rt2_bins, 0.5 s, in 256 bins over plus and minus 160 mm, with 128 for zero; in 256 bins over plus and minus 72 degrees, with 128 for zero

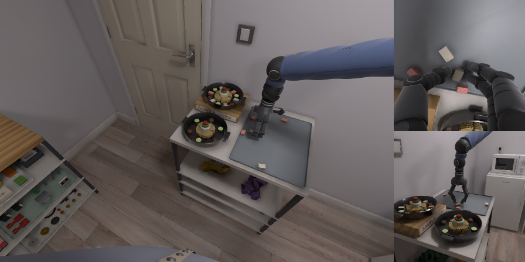R 829 -77 45, 0 0 -100, -100 -3 0, 34, tips 0 -29 177, 15 27 178, -15 27 178. Camera 133 21 739, 63 22 -75, 32 -95 0

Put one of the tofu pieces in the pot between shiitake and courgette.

0 131 143 134 128 128 92 197 128 128 128 128 128 128 128 128 128
